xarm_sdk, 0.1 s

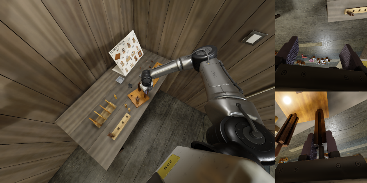R 432 -328 968, -14 1 -99, -5 -100 0, 24. L 352 380 1466, 0 0 -100, 0 -100 0, 94. Base. Head -40 63. Camera 208 -41 1652, 35 -29 -89, -65 -76 0
right.set_servo_cartesian([431.7, -328.3, 967.7, -180.0, 8.1, -2.9])
right.set_gripper_position(214)
left.set_servo_cartesian([351.8, 380.3, 1466.5, 180.0, 0.0, 0.0])
left.set_gripper_position(850)
base.move(0.0, 0.0, 0.0)
head.move(-40.2, 62.9)

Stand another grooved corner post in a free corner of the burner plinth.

right.set_servo_cartesian([431.7, -328.3, 962.8, -180.0, 8.0, -2.9])
right.set_gripper_position(0)
head.move(-40.1, 62.9)
